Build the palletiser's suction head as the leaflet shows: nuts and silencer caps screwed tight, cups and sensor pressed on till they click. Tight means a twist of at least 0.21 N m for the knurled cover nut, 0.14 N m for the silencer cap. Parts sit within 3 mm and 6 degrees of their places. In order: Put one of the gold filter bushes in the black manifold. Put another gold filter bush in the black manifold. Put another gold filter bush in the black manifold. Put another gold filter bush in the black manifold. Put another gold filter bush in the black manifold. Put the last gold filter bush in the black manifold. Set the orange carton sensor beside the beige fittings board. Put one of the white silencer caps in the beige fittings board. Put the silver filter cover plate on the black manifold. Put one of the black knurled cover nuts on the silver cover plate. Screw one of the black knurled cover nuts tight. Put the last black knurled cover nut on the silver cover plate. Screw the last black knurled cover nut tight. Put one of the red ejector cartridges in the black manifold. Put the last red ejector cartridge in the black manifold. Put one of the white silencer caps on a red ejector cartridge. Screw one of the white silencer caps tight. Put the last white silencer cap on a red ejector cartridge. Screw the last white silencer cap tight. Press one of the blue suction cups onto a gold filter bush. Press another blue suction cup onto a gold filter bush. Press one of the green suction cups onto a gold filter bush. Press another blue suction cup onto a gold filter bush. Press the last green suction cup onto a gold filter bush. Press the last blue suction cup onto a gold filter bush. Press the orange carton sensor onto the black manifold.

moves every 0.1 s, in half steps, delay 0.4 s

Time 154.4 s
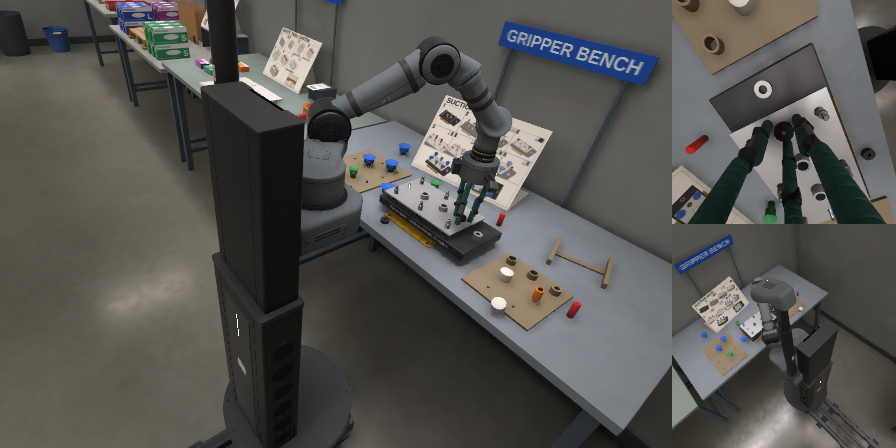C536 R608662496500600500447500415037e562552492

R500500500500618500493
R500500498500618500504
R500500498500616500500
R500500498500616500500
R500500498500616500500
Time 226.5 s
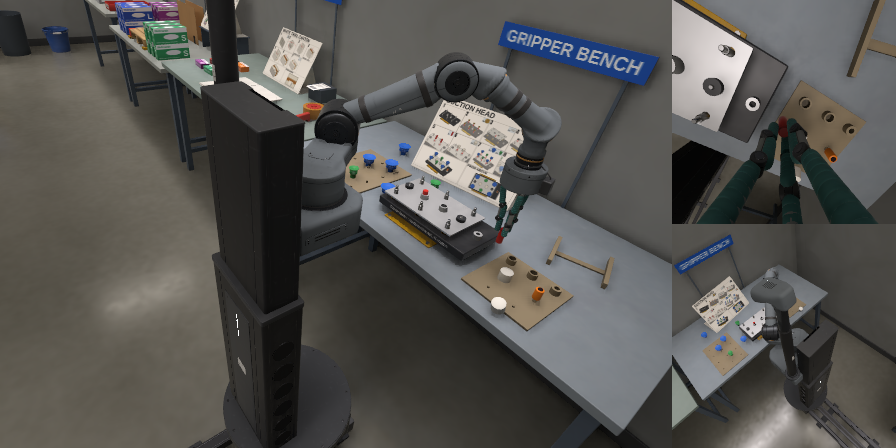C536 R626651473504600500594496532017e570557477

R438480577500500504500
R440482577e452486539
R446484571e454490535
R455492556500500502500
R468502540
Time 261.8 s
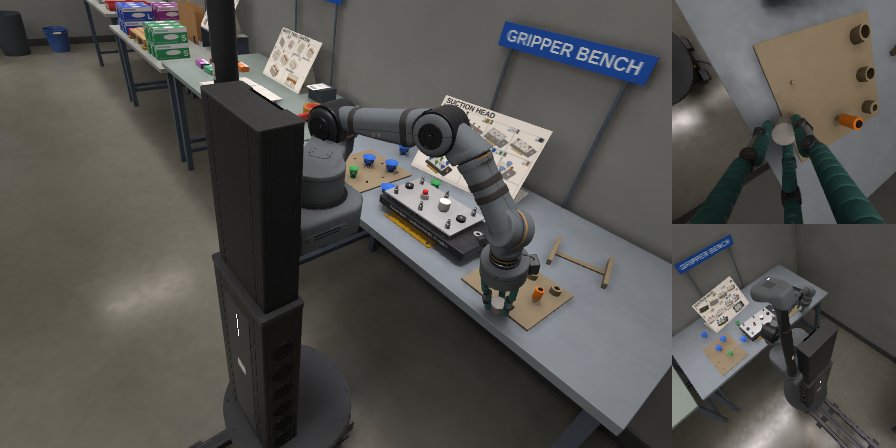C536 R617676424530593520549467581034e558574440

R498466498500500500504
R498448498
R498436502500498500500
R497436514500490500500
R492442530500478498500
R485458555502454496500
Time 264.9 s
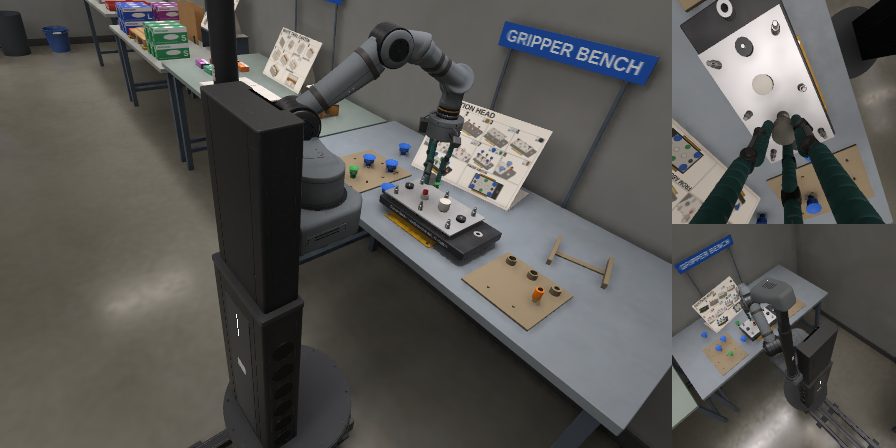C536 R585646525499600500441499419034e536549505

hold
hold
hold
hold
hold
R500512500
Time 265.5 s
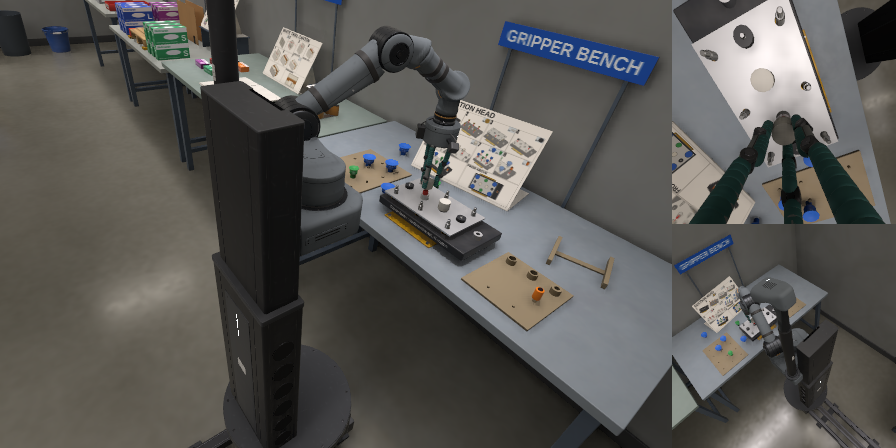C536 R585650526500600500443500418034e536552506

R500526502
R500530502
R500526500
R500520498
R500516500500508500500
R500510502500550500500
R498504502498594502500e498512500
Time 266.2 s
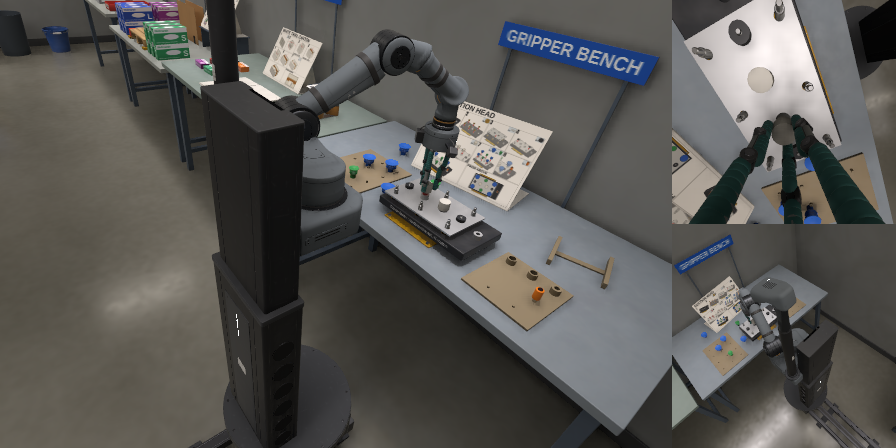C536 R585654527499600500443499418034e537554507

R498504500500612502500
R496504500500616502500
R496504500500616502500
R498504498500618502500e494510494
R498504498500616502500
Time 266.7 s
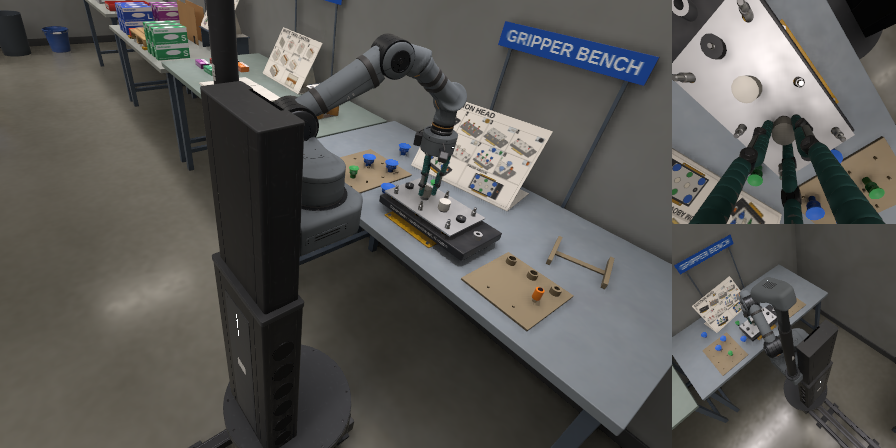C536 R585658526500600500417500444034e538557507

R500504498500616502500
R500504498500616502500
R502504500500616500500
R502504500500618500500
R502504502500618500500e494520496
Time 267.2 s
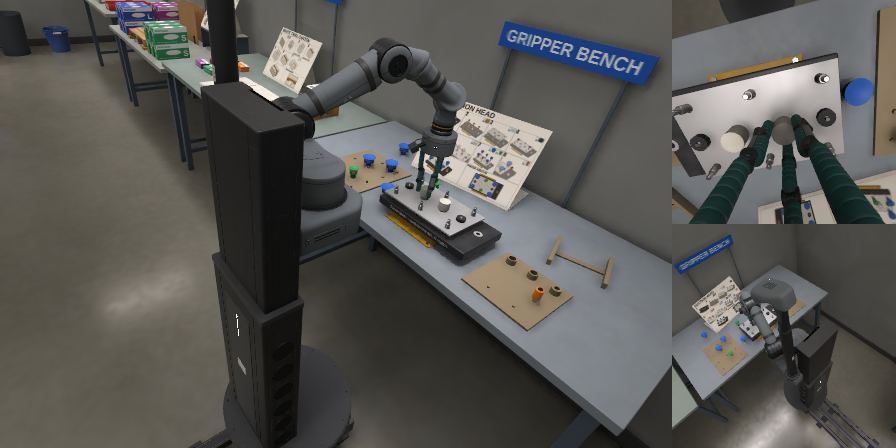C536 R585658526500600500413500548034e537558506

R500504502500616500500
R498504502500616500500
R498504502500616500500
R498504500500616500500
R498504500500616500500e494512496
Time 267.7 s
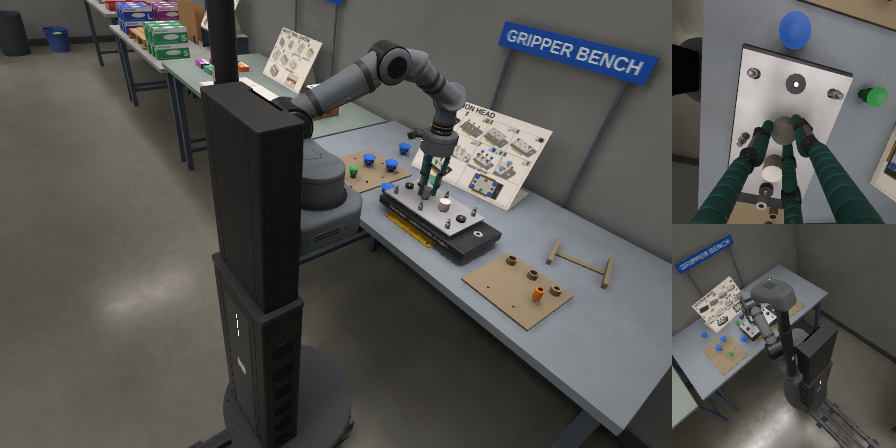C536 R585658526500600500505500600034e536561506

R498504498500616500500
R498504498500618500500
R500504498500618500500e496510496
R500504498500616500500
R500504498500616500500
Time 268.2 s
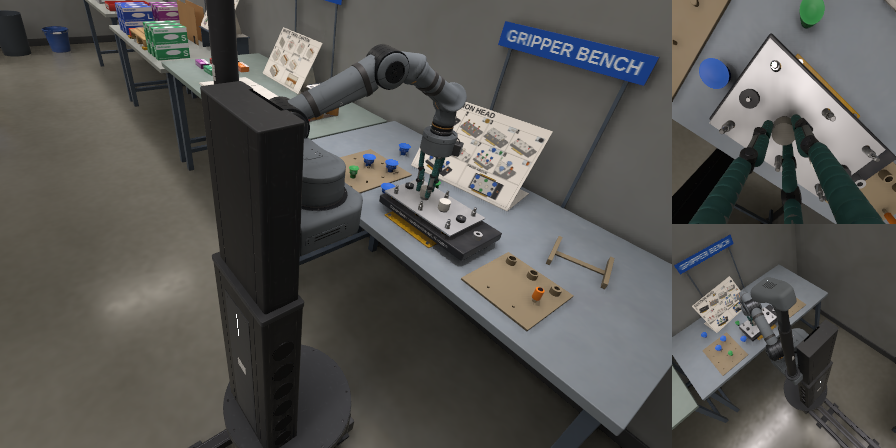C536 R585658526500600500591500541034e535562505

R500504500500616500500e498518498
R500504500500608502500
R500504500500566500500
R500504500500524500500
hold
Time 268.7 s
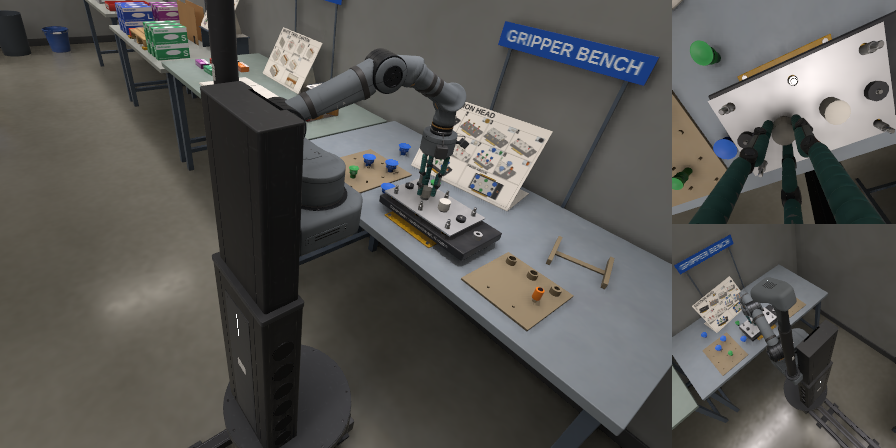C536 R585658526500600500577500436034e534565505

hold
R500504500500498500514
R500504500500490500509
R500502500500450500500
R500498500500408500500
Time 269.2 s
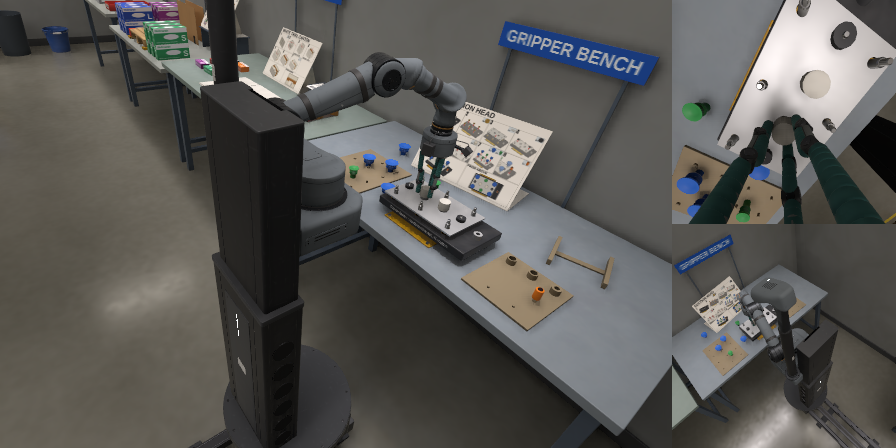C536 R585658526500600500535500406034e534567505

R500498500500388500500
R500500500500386500500e500496500
R500500500500386500500
R500500498500386500500
R500500500500384500500
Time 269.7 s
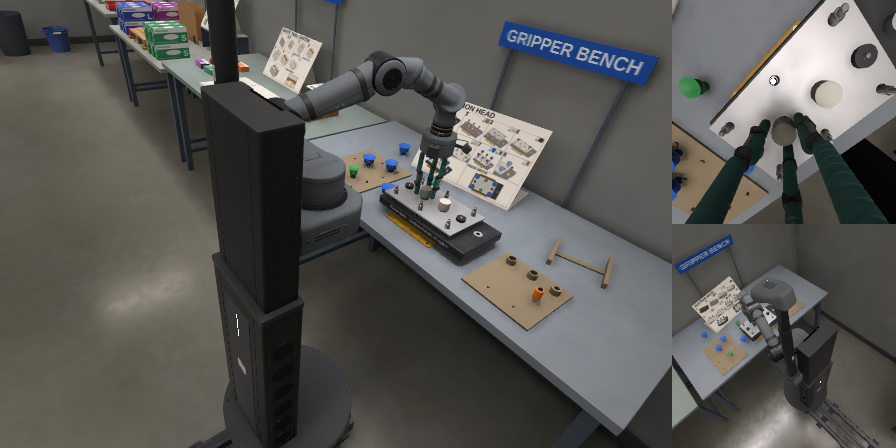C536 R585658526500600500567500425043e534565505

R500500502500386500500
R500500500500386500500e500496500
R500500498500384500500
R500500500502384500500
R500500502500386500500
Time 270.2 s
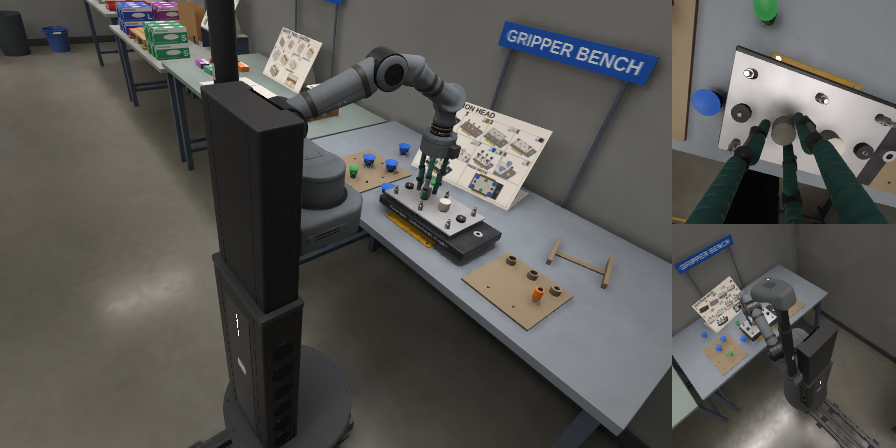C536 R585658526500600500597500526043e535563505

R500500500500386500500e502496500
R500500500500386500500
R500500500500384500500
R500500500500384500500
R500500500500384500500e506498502
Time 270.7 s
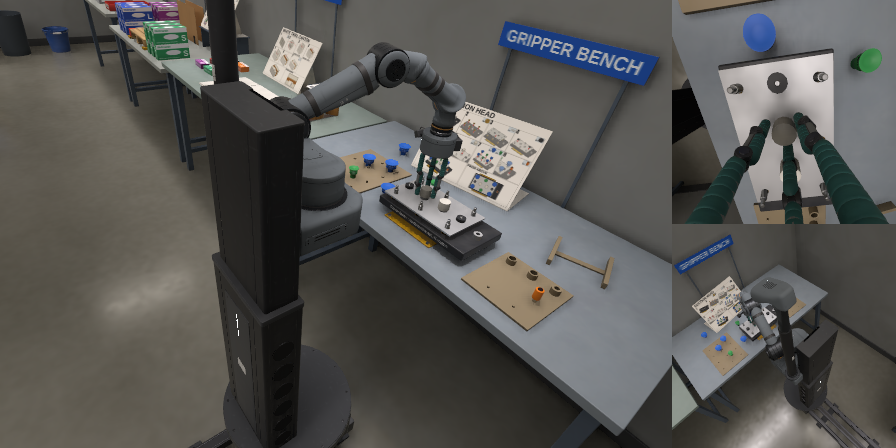C536 R585658526501600500521500598043e536561506

R500500500500386500500
R500500498500386500500
R500500500500386500500
R500500500500386500500e504498502
R500500500500386500500
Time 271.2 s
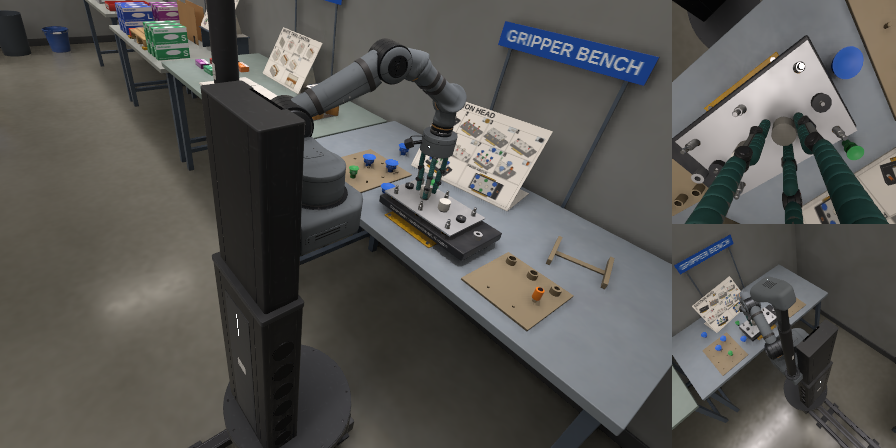C536 R585658527500600501422500563043e536559506

R500498500500386500500
R500500500500386500500
R500502500500386500500e502494502
R500500500500392500486
R500498500500434498500
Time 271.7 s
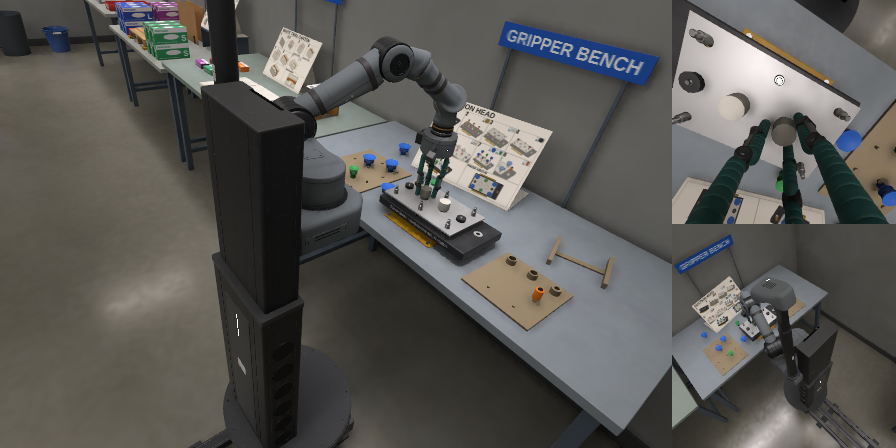C536 R585658526500600500409500459043e538557507

R500500500500486500500
R500500500500548500500
R500500500500596500500
R500500500500614500500
R500500500500616502493
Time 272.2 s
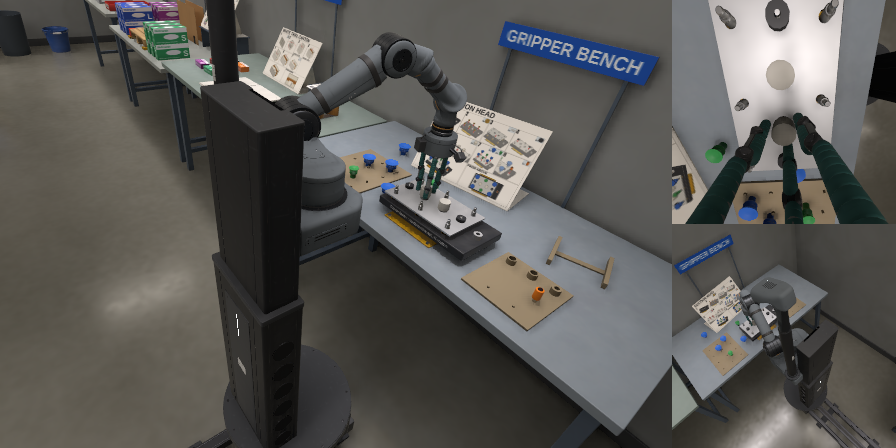C536 R585658526500600500479500402039e539555507

R500500500500616502500
R500500500500616500504
R500500500500618500500e490522493
R500500500500618502500
R498500500500618500500
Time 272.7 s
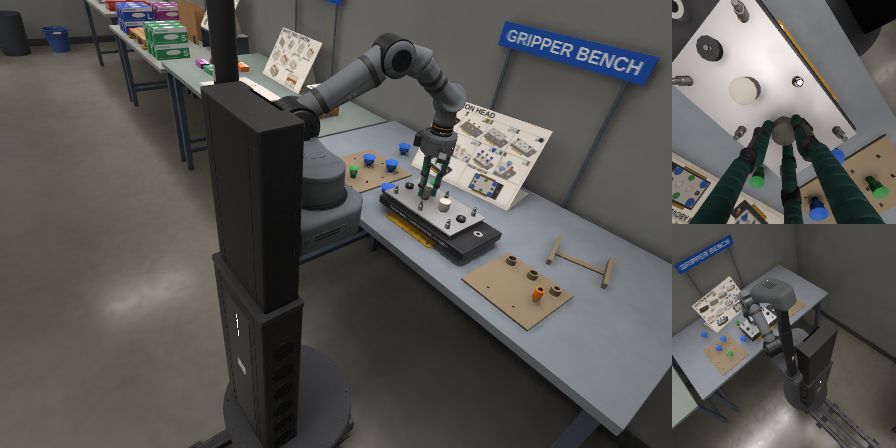C536 R585658526500600500415500447034e538556507

R500500500500616500500
R500500500500616500500e494512496
R500500500500616500500
R500500500502616500500
R500500500500618500500
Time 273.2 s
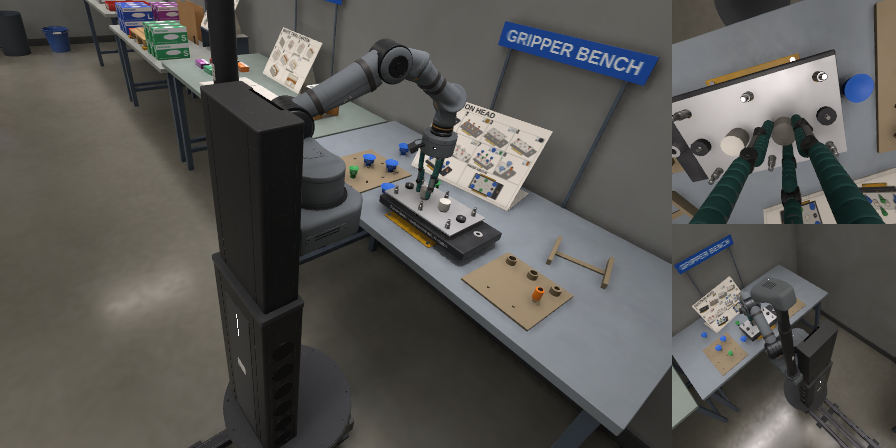C536 R585658526500600500415500553034e537559506

R500500500500616500500
R500500500500616500500e496508498
R500500500500616500500
R500500500500616500500e494510496
R500500500500616500500
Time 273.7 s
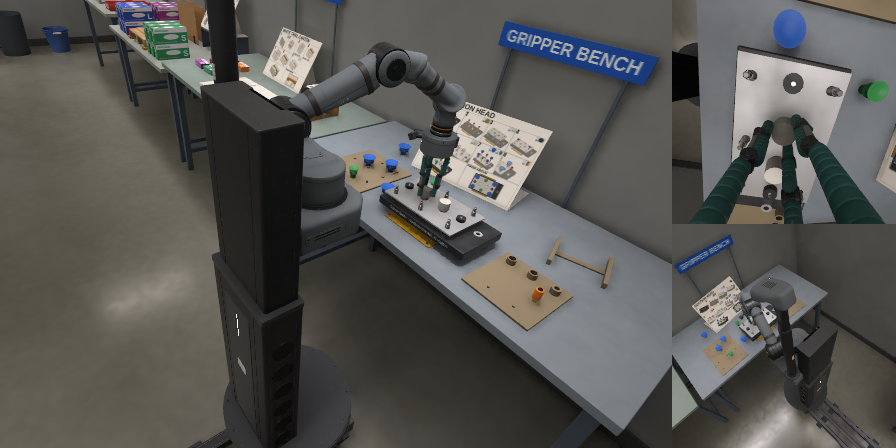C536 R585658526500600500511500599034e536561506

R500500500500616500500
R500500500500618500500e494512496
R500500500500616500500
R500500500500616500500
R500500500500618500500
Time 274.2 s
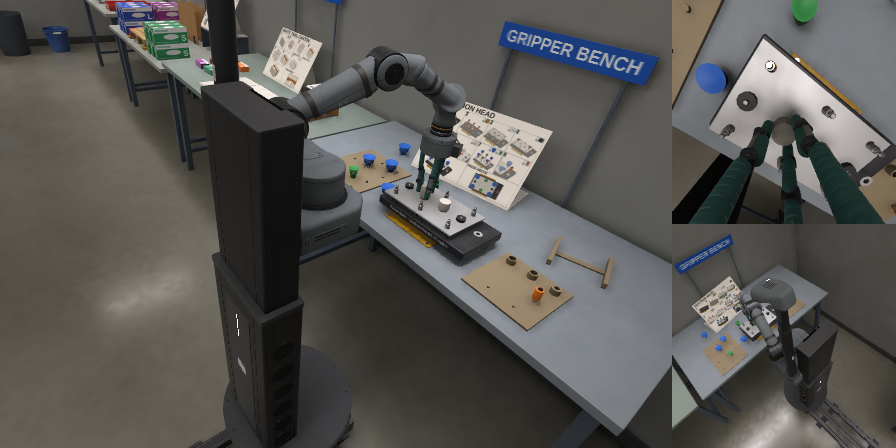C536 R585659526500600500594500535034e535563506

R500500500500618500500
R500500500500608500500e496516496
R500500500500566500500
R500500500500524500500
hold
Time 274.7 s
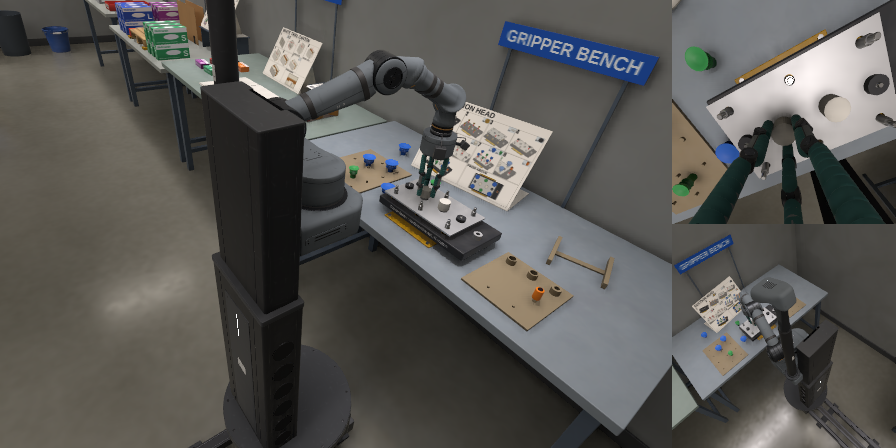C536 R585659526500600500572500431034e534565505

hold
R500500500500498500514
R500500500500490500509
R500500500500450500500
R498500500500406500500
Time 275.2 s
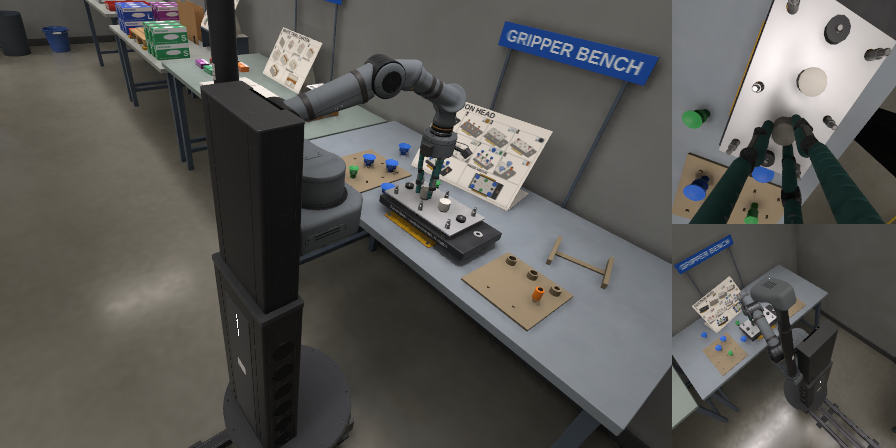C536 R585659526500600499528499404034e534568505

R500500500500386500500
R500500500500384500500
R500500500500384500500e502494502
R500500500500384500500
R500500500502384500500
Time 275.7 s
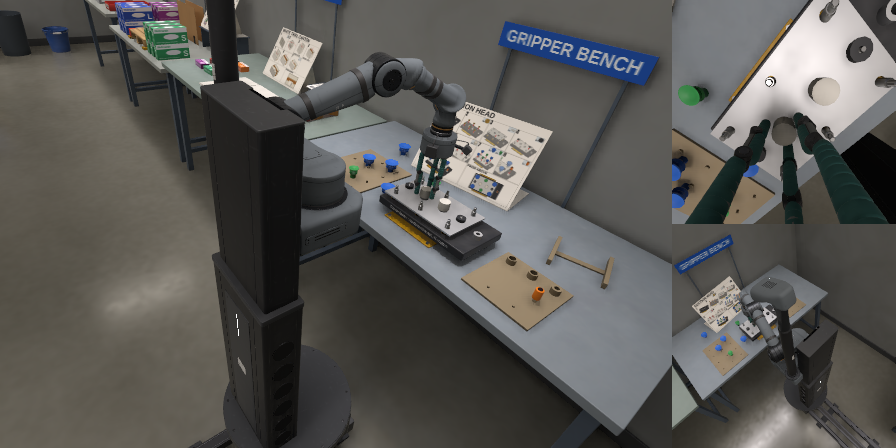C536 R585659527500600499561499421043e534566505

R500498500502384500500
R500500498500384500500e502494500
R500500500500384500500
R500500502500384500500
R500500500500382500500e504494502
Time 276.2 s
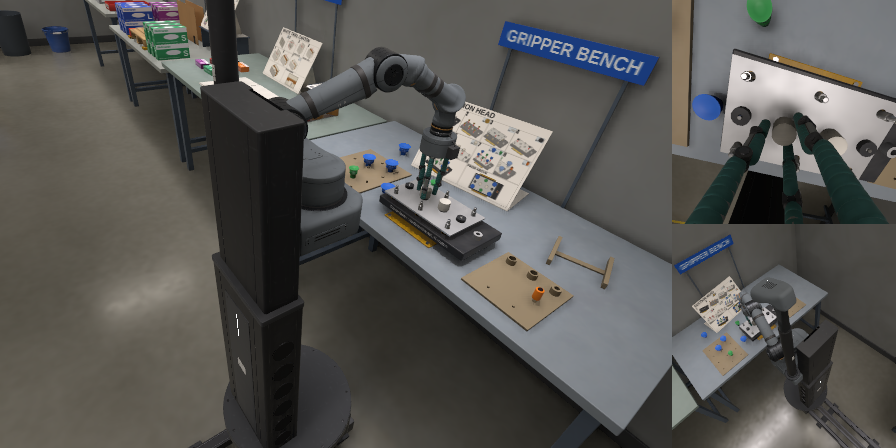C536 R585659527500600500598500520043e535563505

R500500498500384500500
R500500500500384500500
R500500500500384500500e504496502
R500500500500384500500
R500500500500384500500
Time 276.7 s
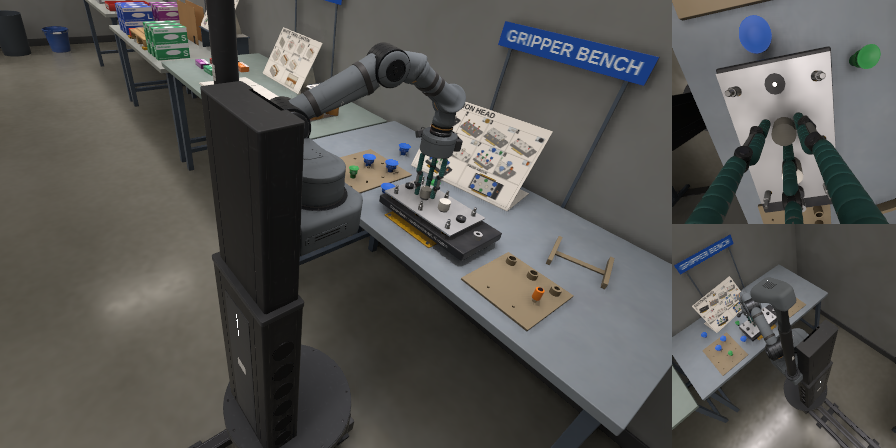C536 R585659527500600500525500597043e536561506

R500500500500384500500
R500500500500384500500e504496502
R500500500500384500500
R500498500500384500500
R500500500500384500500e504494502
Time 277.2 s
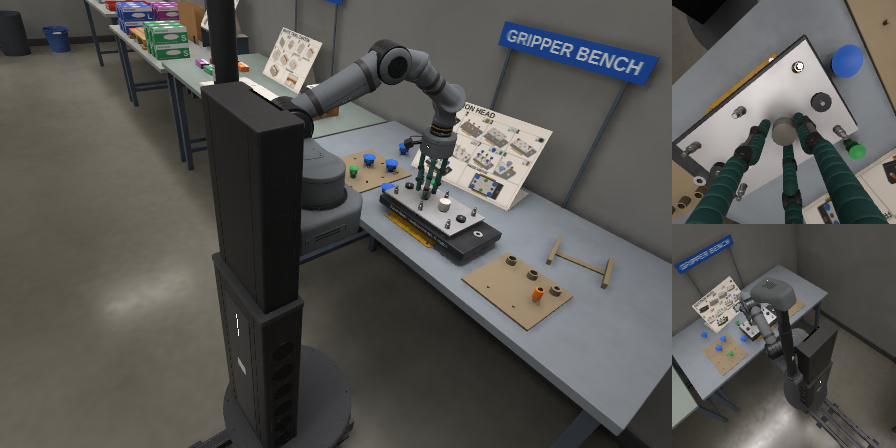C536 R585659526500600500424500565043e537559506

R500500500500384500500
R500500500500384500500
R500500500500384500500e502496500
R502500500500392500486
R500500500500434500500
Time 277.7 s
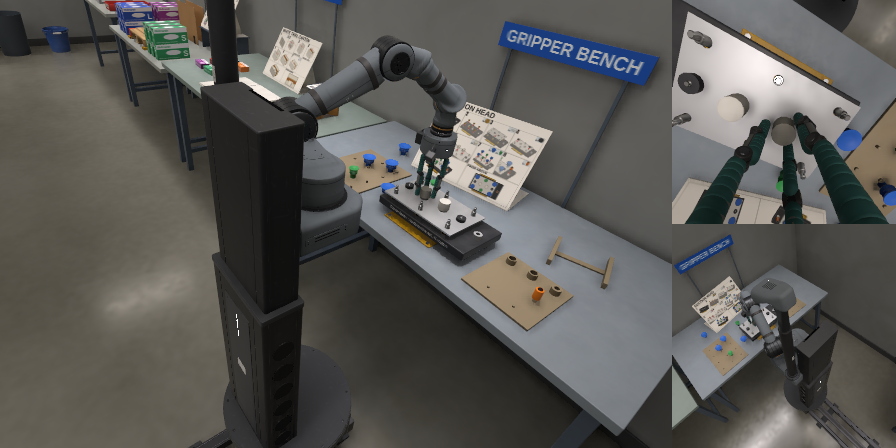C536 R585659526500600500408500460043e538557507

R500500500500484498500
R500500500500546500500
R500500500500594500500
R500500500500614500493
R500500500500618500500
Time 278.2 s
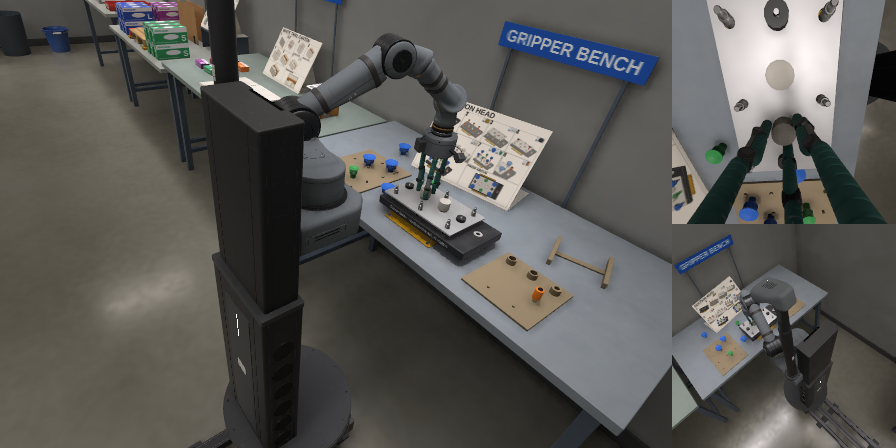C536 R585659526499600500479500402035e539556507

R500500500500616502500
R500500500500616502500
R500500500500618500500e492518494
R500500500500618500500
R500500500500616502500
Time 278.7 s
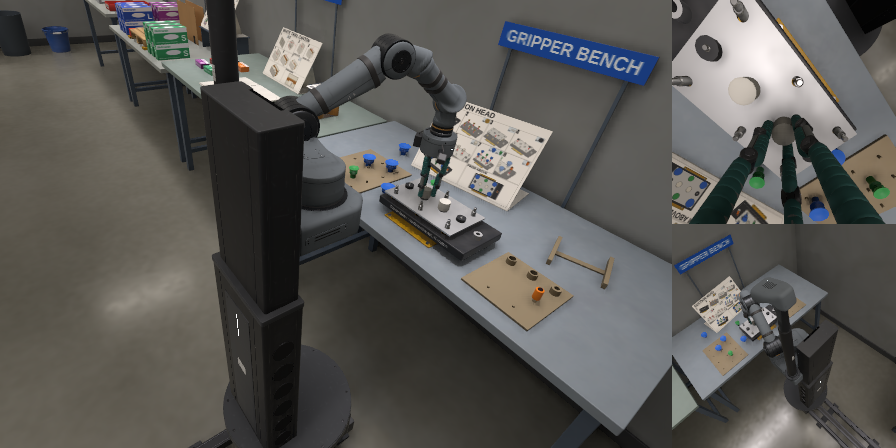C536 R585659526500600500415500447034e538556507

R500500500500616502500e496508496
R500500500500616500500
R500500500500616500500
R500500500500616500500e494512496
R500500500500616500500
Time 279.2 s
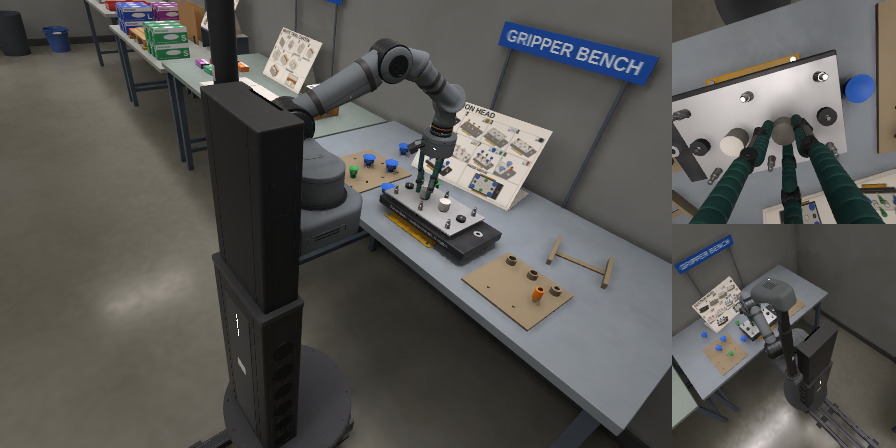C536 R585659526500600500415500553034e537559506

R500500500500618500500
R500500500500618500500
R500500500500616500500
R500500500500616500500e496510498
R500500500500616500500
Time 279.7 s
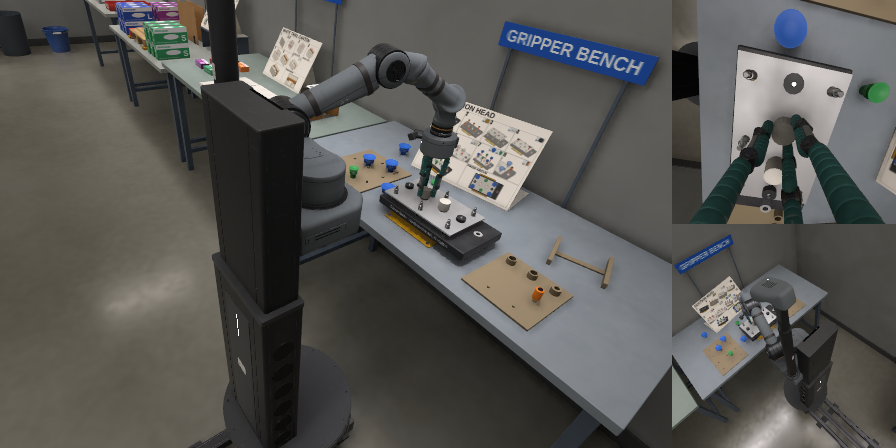C536 R585659526500600500510500600034e536562506

R500500500500616500500
R500500500500616500500e494510496
R500500500500616500500
R500500500500618500500
R500500500500618500500
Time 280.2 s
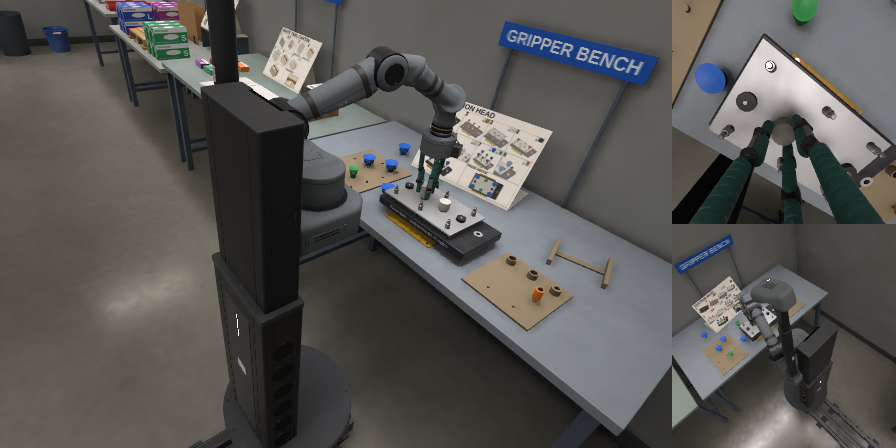C536 R585659526500600500594500535034e535563506

R500500500500618500500e496514496
R500500500500608500500
R500500500500566500500
hold
hold
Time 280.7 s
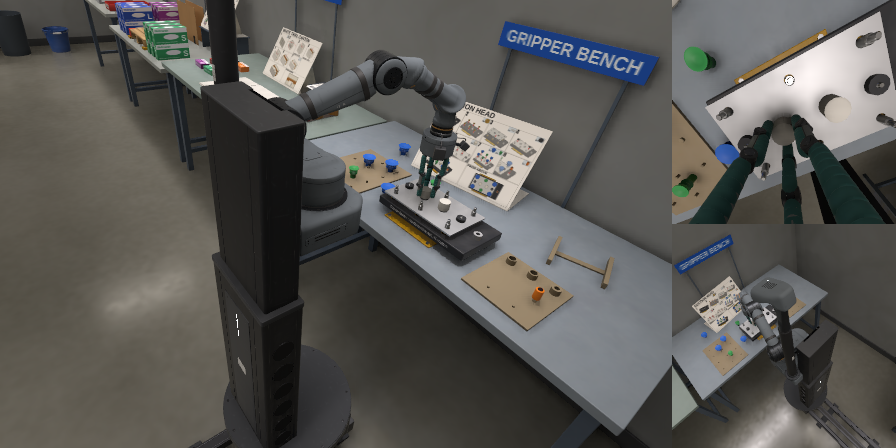C536 R585659526500600499572499431034e535565505

R500500500500500500500
hold
hold
R500500500500500500514
R500500500500492500509
R500500500500450500500
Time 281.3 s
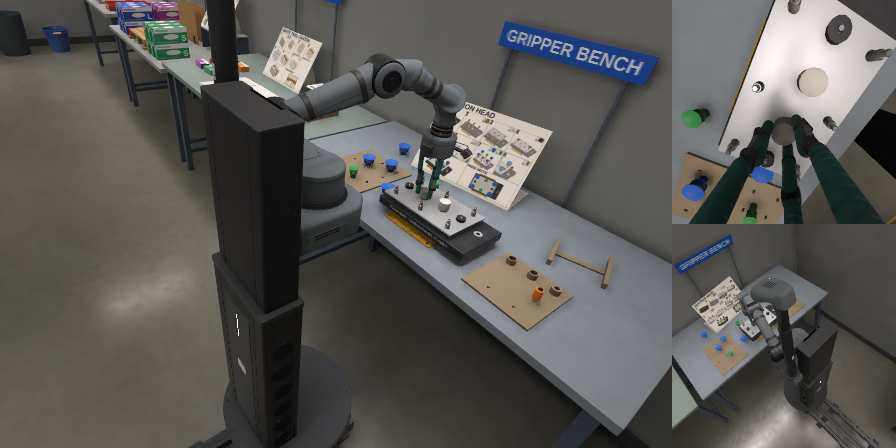C536 R585659526500600499528499404034e534567505

R498500500500408500500
R498500500500390500500
R500500500500386500500e502496502
R500500500500386500500
R500500500500386500500
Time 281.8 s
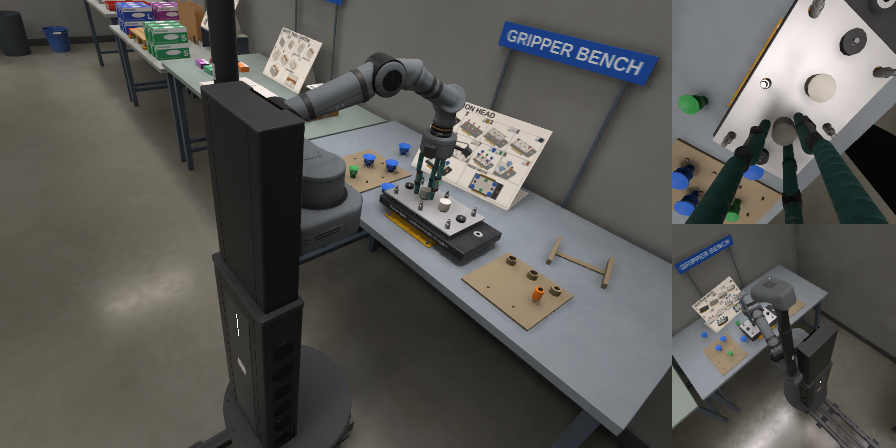C536 R585659527500600499552499415043e534567505

R500498500502386500500
R500500500500386500500e504494502
R502500500500386500500
R500500500500386500500
R500500498500386500500e500496498
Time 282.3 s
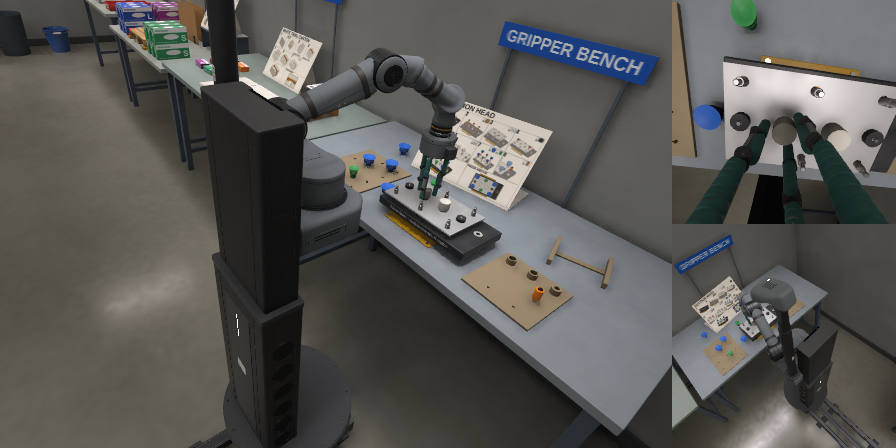C536 R585659526500600499600500507043e535564505

R500500500500384500500
R500500500500386500500
R500500500500386500500
R500500500500386500500
R500500500500386500500e504496502
